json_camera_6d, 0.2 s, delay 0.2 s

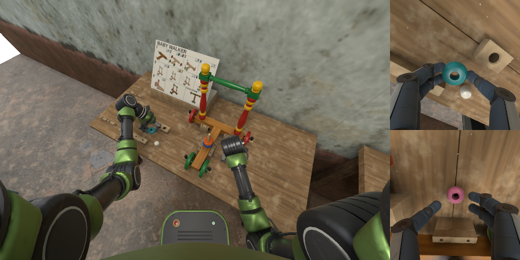R 167 133 851, -1 56 83, -32 79 -53, 47, tips 0 -33 145, 12 31 147, -12 31 146. L -255 -1 933, -2 53 85, 100 2 1, 35, tips 0 27 145, 12 -25 147, -12 -25 146. Base. Head 0 57. Camera 841, 0 -54 -84
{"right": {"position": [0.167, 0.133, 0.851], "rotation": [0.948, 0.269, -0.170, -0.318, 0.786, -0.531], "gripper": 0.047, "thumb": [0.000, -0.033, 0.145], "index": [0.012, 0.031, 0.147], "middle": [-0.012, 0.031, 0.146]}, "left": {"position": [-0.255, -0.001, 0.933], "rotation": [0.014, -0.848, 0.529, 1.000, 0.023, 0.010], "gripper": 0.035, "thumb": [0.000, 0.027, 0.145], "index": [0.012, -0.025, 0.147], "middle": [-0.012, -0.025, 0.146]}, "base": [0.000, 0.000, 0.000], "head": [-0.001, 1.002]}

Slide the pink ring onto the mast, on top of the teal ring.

{"right": {"position": [0.167, 0.133, 0.851], "rotation": [0.948, 0.270, -0.169, -0.318, 0.786, -0.531], "gripper": 0.047, "thumb": [0.000, -0.033, 0.146], "index": [0.012, 0.031, 0.147], "middle": [-0.012, 0.031, 0.146]}, "left": {"position": [-0.178, -0.020, 0.864], "rotation": [-0.060, -0.850, 0.524, 0.998, -0.044, 0.044], "gripper": 0.020, "thumb": [0.000, 0.015, 0.142], "index": [0.012, -0.014, 0.144], "middle": [-0.012, -0.015, 0.144]}, "base": [0.000, 0.000, 0.000], "head": [-0.001, 1.002]}
